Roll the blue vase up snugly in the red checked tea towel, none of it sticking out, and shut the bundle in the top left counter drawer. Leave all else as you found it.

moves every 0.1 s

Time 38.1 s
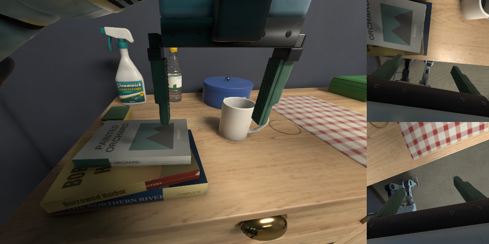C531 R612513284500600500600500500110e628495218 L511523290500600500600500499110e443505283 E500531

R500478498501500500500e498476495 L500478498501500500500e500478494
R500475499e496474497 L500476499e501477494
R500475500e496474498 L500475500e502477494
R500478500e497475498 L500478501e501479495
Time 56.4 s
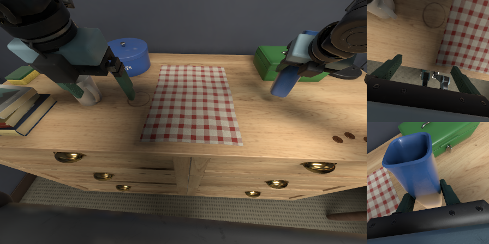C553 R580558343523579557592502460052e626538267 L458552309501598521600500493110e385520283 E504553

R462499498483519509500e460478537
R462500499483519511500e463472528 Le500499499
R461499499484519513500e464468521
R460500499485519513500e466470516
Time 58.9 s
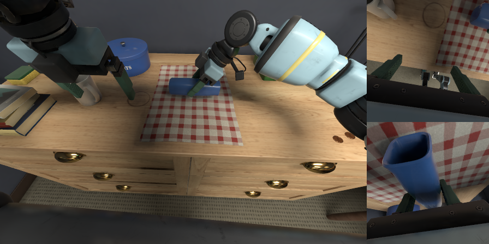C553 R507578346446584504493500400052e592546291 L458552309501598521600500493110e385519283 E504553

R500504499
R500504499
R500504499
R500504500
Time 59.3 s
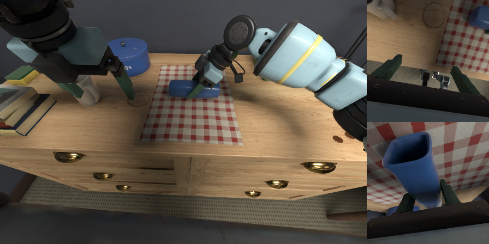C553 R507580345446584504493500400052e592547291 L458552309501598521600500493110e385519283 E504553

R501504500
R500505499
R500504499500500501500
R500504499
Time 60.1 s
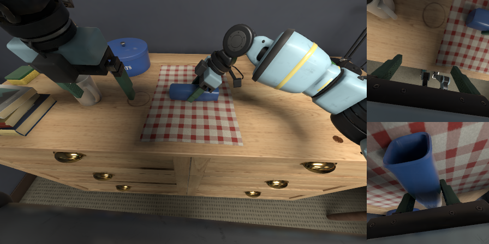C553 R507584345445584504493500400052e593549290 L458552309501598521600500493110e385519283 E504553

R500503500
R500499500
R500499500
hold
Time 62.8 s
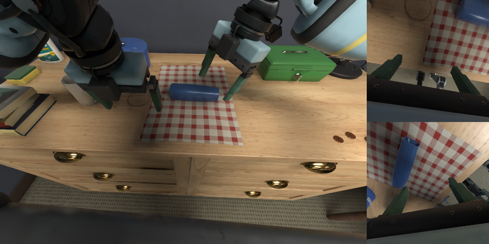C553 R523559323475597500563517424089e600531287 L473560307501598521600500493110e397520292 E504553

R517506472511470487500 L512507499
R517507472511471487500 L511506499
R516508472511471487500e510494493 L510506499
R515507475510473487500e511495493 L508505499
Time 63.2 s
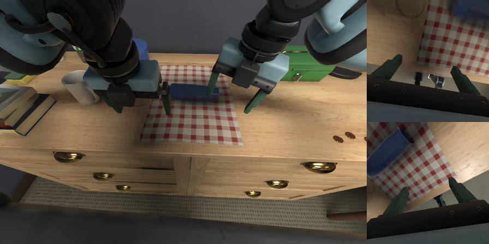C553 R530562311492599510592511462089e605529283 L478563307501598521600500493110e401520294 E504553

R513506478509475489500e508496494 L507504499
R510505483507481491500e508498495 L505503499
R506504488504488494500e504497497 L504502500
R503502494502494497500
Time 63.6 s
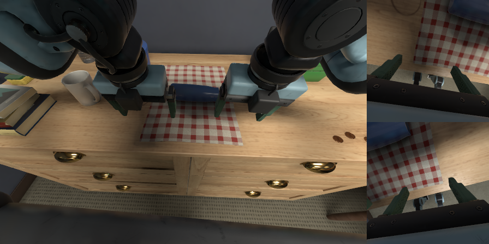C553 R535565303501598520600500491089e609528281 L481565307501598521600500493110e403521296 E504553

L501500500
hold
hold
R500510500500500500461 L499510500500500500460
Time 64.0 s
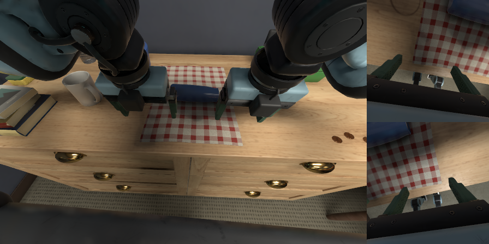C553 R535565303502598521600500493089e609528281 L481565307501598521600500493110e403521296 E504553

R500522501 L499522501500499500460
R499532502 L499532501500499500460
R499536502 L500536501500500500464e497517503
R500531501 L500532501e499512502
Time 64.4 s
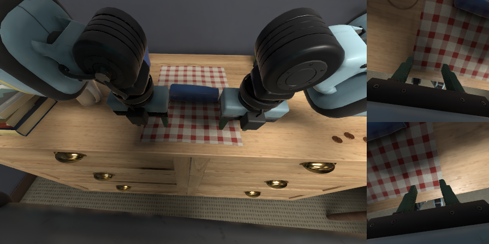C553 R534577303502598521600500493050e610535282 L481577307501598521600500494057e403527297 E504553

R500523501 L500523500e499511502
R500514500 L500513500e499509502
R500508500 L499508500e498503500
R500505500 L500506500e500501501
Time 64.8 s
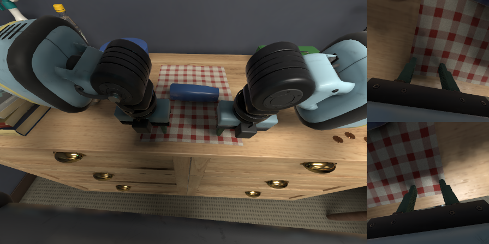C553 R535584304502598521600500493050e610539282 L481584307501598521600500494050e403530297 E504553

R500505500 L500505500e501503500
R500506500 L500505500
R500505500 L500505500
R500503500
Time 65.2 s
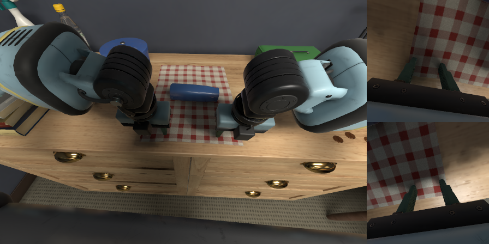C553 R534586304502598521600500493050e610540282 L481586307501598521600500494050e403531298 E504553

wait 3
R500501500
R500503500
R500504500 L500504500
R500505500
R498504500 L502503500
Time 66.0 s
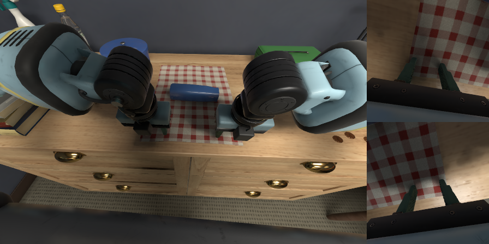C553 R534587304502598521600499493050e610540282 L481586307501598521600500494050e403531298 E504553

R495504501 L505503500
R493504501 L508504500
R491504501 L509504500
R493504501 L507503500
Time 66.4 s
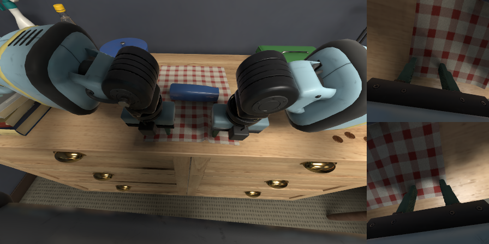C553 R532587304502598521600499493050e608540284 L484586307501598521600500494050e406531299 E504553

R496504500499500500497
R499504500499499500490
hold
R500504500500500500509
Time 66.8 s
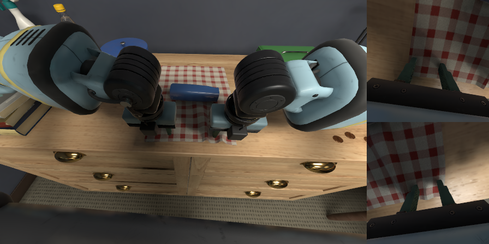C553 R531587304502598521600499494041e607540284 L484586307501598521600500494050e406531299 E504553

hold
hold
R501504501
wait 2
R500504501500500500490 L502503500500500500490
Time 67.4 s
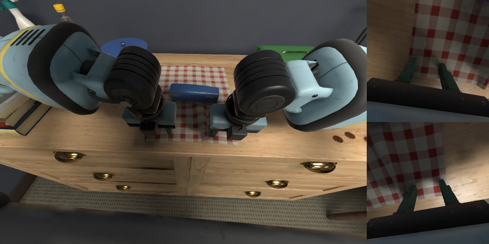C553 R531587304502598521600499494050e607540284 L484586307501598521600500494050e406531299 E504553

R499504501500500500490 L503503500500500500490
R498504500499500500490 L503503500500500499490
R498504500499500500490 L502503500499500499490
R498504500500500500490 L501504501499500500490
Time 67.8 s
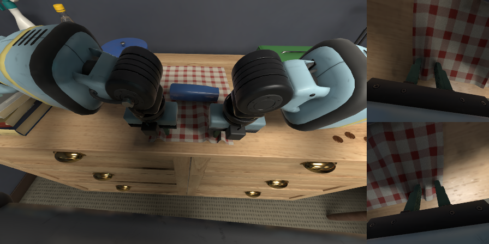C553 R530587304502598521600499494025e606540285 L485586307501598521600500494028e407531300 E504553

R499504500500500500490 L501504501500500500490
R500504500500500500490 L501503500500500500490
R500504501500500500490 L500503500500500500490
R500504501500500500492 L500503500500500499491
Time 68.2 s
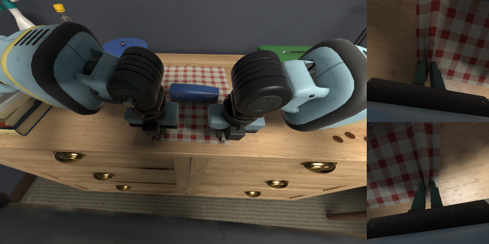C553 R530587304502598521600499494007e606540285 L485586307501598521600500494010e407531300 E504553

R500504501499500500494 L500503500500500499494
R501504500 L500504501499500500495
hold
hold
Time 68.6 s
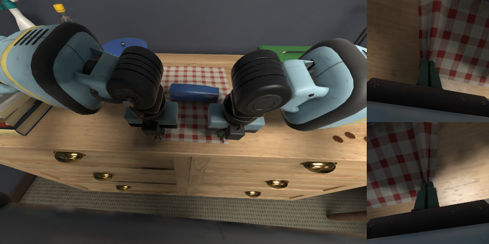C553 R530587304502598521600500494003e606541285 L485586307501598521600500494002e407531300 E504553

R501494504 L501493504
R501483508499500501500 L501482509
R501471513 L501471513
R501465517 L501466516499499500500
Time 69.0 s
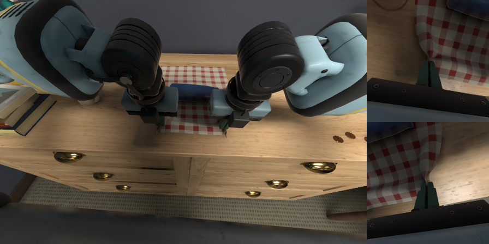C553 R530578308501598520600500494002e605537284 L485577311501598520600500494002e407528299 E504553

R500465521499500500500 L502466522
R500469526e491482503 L502469526499500500500
R501472530499500500500e490483503 L502472530e509487500
R502475532499500500500e489486503 L503475532499500500500e509487500
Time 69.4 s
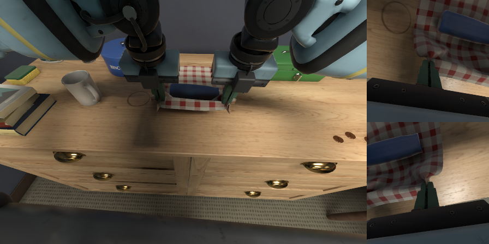C553 R531564320501598518600500494002e602530286 L487564323501598518600500494002e410522299 E504553

R502480535 L503480535499500500500
R502486537499500500500 L502487538499500500500
R502492539 L502493539499500500500
R502499540499500500500 L502499540
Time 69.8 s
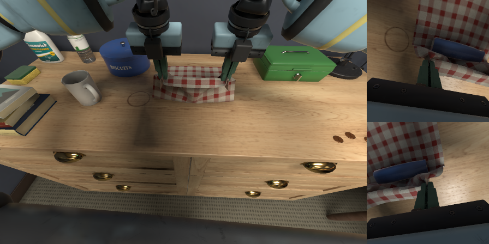C553 R532559336501599516600500494002e595527288 L488558339501599516600500494002e417520300 E504553

R503507540 L502506539499500500500
R503514538499500500500 L502514538
R502522534499500500500 L502522534499500500500
R501528529499500500500e483510507 L501528529499500501500
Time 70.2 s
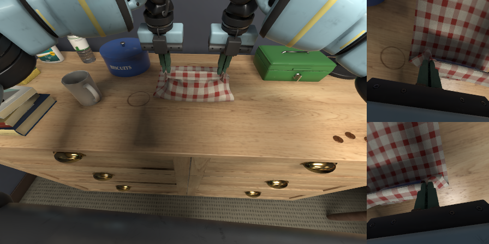C553 R532566352501599513600500494002e587530292 L489565355501599513600499494002e425524303 E504553

R501531521499500500500e490511504 L501531520499500501500
R500530513499500500500 L501530512499500500500e506514504
R500527505498500500500 L500527505498500500500
R500517502 L500516502
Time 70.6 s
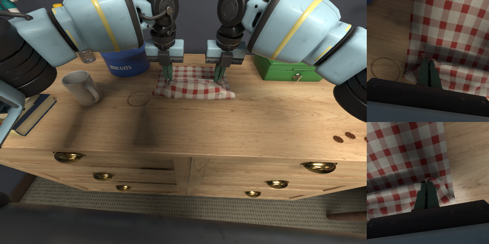C553 R533578357501599510600500494002e583534293 L489577359501599511600500494002e429529305 E504553

R500512500 L500512500
R500504500 L500504500
hold
hold
hold
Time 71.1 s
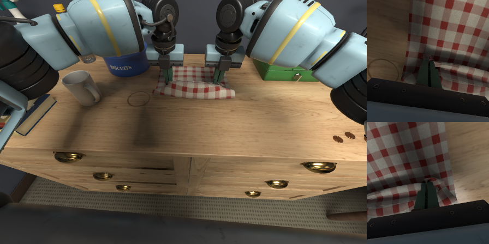C553 R533579357501599510600500494002e583536293 L489579359501599511600500494002e429531305 E504553

R500501500500500500540 L500500500499500500540
R500500500500500500540 L500500500499500500540
R500500500500500500540 L501500500500500500540
R500500500500500500532 L501500500500500500528
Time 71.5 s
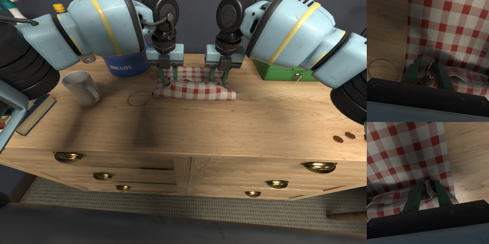C553 R533580357501599510600500494040e583536293 L489579359501599510600500494044e429531305 E504553

L500500500
R500500500
R500494501 L500495502
R500484504 L500484505
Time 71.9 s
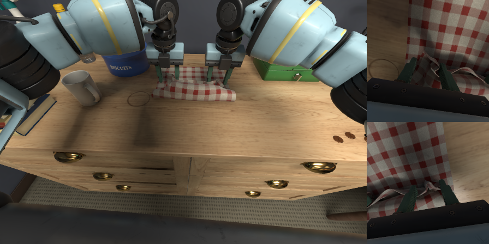C553 R533578357501599510600500494050e583535293 L489577360501600510600500494050e430531305 E504553

R501476511501500500500 L500475510502500500500
R503474519504500500500 L499474517505500500500
R506479527510499500500 L497481526510499500500
R510491534517498499500 L496493533517498499500
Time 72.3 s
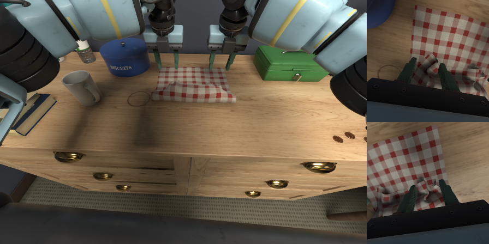C553 R535568367501598521600501495050e578530294 L488568369501598521600500495050e433526304 E504553

R512501540521498499500 L495501537521498499500
R512505542523498499500 L495505538522498500500
R511508541521499500500e508507500 L495509538520498500500
R509514539515499500500e497510501 L496515537516498499500
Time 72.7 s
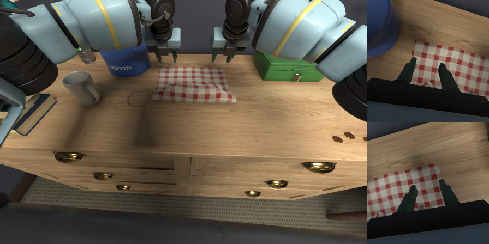C553 R539571384501587549600501498050e582534294 L486571386501587549600500498050e431529305 E504553

R506518534510499500500 L497519532510499499500
R502520525 L499520524
R500514515 L500514515502500500500
R500506506 L501506506
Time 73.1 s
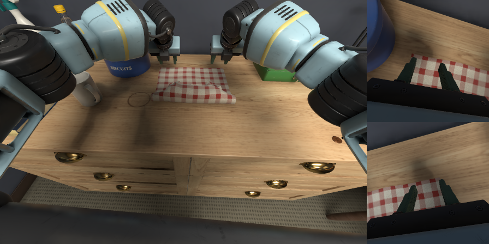C553 R540578394500584554600501498050e575538295 L486578395501584554600500499050e435534305 E504553

R500501501
hold
hold
hold
R497508504501500499500 L498509503
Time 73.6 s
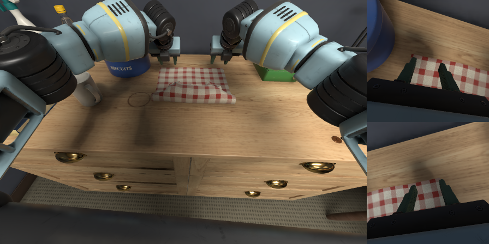C553 R540578394500584554600501498050e575539295 L486578395501584555600500499050e436534306 E504553

R495516506 L496516506
R495517506 L496517506
R498512504 L498513504
R499508502 L500508501
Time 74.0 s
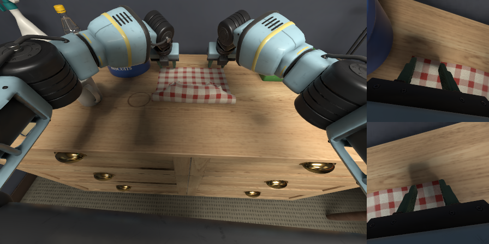C553 R539585396501584555600500499050e571542296 L485584397501584555600500499050e437538306 E504553

R500506501 L500506500
R500506500 L499506500
R500505500 L499506500
R500503500
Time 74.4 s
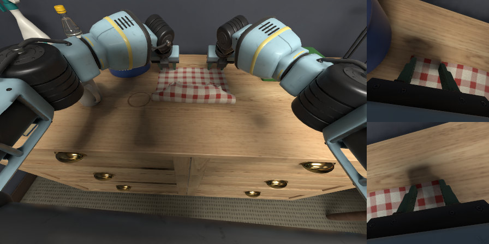C553 R539587396501584555600500499050e570543296 L485586397501583555600500499050e437539306 E504553

L499506500499500500500
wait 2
R500503501
R500504501
R498504500 L501505500
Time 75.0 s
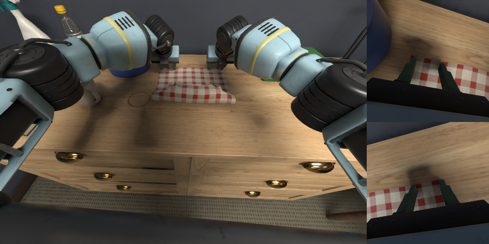C553 R539587397501583555600499499050e570543296 L485586397501583555600500498050e437539306 E504553

R495505500 L504505500
R492505501 L508506500
R490505501 L510506500
R492505501 L508505500
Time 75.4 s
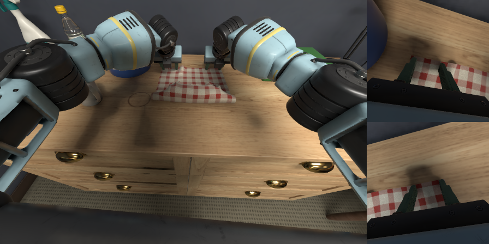C553 R536587397502583555600499499050e568543297 L488586397501583555600500499050e440539306 E504553

L504506500
R498505500
hold
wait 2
R498505501499500501490 L502506501499500500490
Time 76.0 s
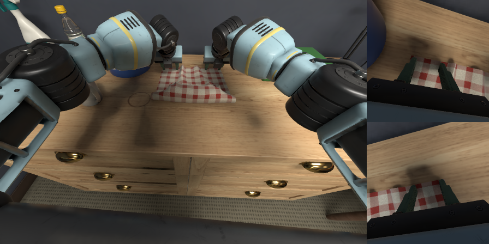C553 R536587397502583555600499498050e568543297 L488586397501583555600500499050e440539306 E504553

R497505501499500501490 L503506500499500500490
R496505500499500501490 L504506500499500499490
R496505500499500501490 L503506500499500499490
R497505501499500500490 L502506501499500500490
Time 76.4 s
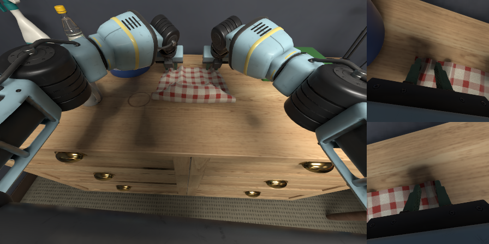C553 R535587397502583555600499498031e567543297 L489586397501583555600500499031e441539306 E504553

R499505501499500500490 L502506501499501500490
R500505501499500501490 L501506500499501500490
R500505501499500501490 L501506500499500500490
R500505500500500501491 L501506500499500500491
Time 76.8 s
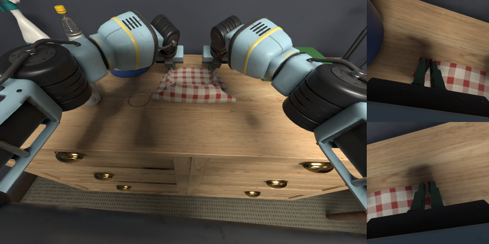C553 R534587397502584555600499498012e566543297 L489586397501583555600500498011e441539306 E504553

R500505500500500500494 L500506500499500500494
R500505501499500500495
R499505501
hold
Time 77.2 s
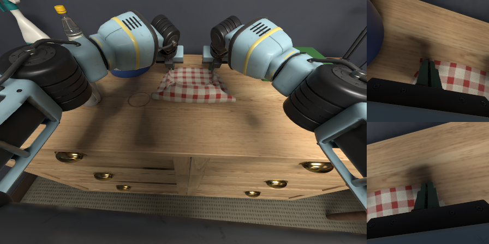C553 R534587397501583555600499499003e566543297 L489586397501583555600500499003e441539306 E504553

R500503500 L501504500
R500494497 L501495497
R499482493498501501500 L501483493498500500500
R499468489498501501500 L500469489498500499500
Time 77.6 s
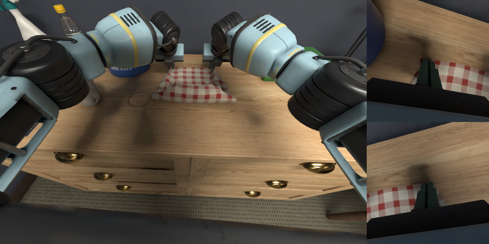C553 R534583395501584554600500498003e568541296 L489583395501584554600500499003e440537306 E504553

R499462484497500501500 L501462484498500499500
R500462480 L500462480497500500500
R499465477497500500500 L501464477
R499468474497500500500 L500467474498500500500
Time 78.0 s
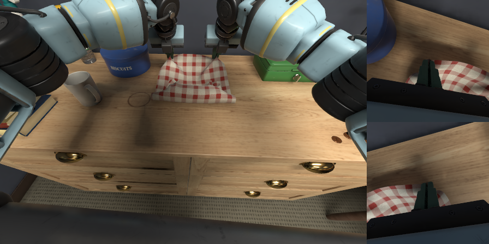C553 R534568387501586551600500498003e575534295 L489567387501586551600500498003e434527305 E504553

R498469471e521482495 L500469471498500500500
R499472467498500500500e522483493 L500472468497500500500
R500476464497500500500e520485493 L500476465497500500500
R499481462497500500500 L500480462497500500500
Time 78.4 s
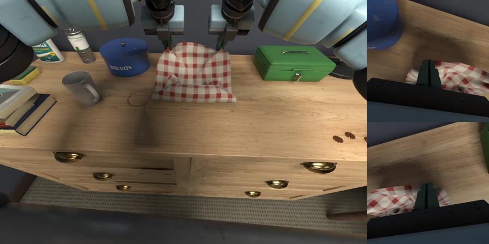C553 R533554372501587549600500498003e585526292 L489553373501587549600499498003e427519302 E504553

R499487459497500500500 L500486460497500500500
R499491458497500500500 L500491458497500500500
R499497457497500500500 L500497457497500500500
R499504457496500500500 L500504457497500500500e484495495
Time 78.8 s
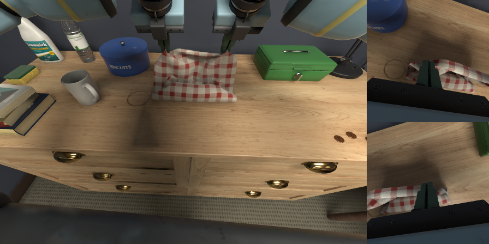C553 R533549354501589546600500498003e594524288 L489548355501589546600499498003e419515299 E504553

R499510458496500500500 L499509458496500500500e485496495
R499517460496500500500 L499516460496500500500
R499524463496500500500 L500523463496500500500
R499529467496500500500 L501529467496500500500
